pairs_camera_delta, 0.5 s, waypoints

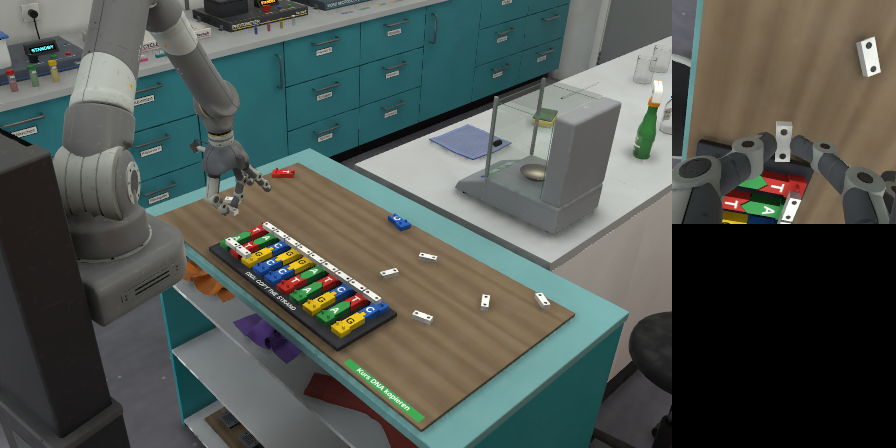R -269 -51 1720, 2 83 56, 58 -46 67, 12, tips 0 -19 176, 30 111 167, 0 16 178, -30 112 167. Base. Camera 945, 0 -85 -53

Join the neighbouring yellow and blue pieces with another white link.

position x=+52 y=+51 z=-117 rotation rx=-0.5 ry=+7.6 rz=+4.7 grip=-12 thumb thumb_x=+0 thumb_y=+3 thumb_z=-1 index index_x=+0 index_y=+0 index_z=+0 middle middle_x=+0 middle_y=-4 middle_z=-2 ring ring_x=+0 ring_y=-2 ring_z=+1 | base forward=+0 left=+0 turn_left=+0.0
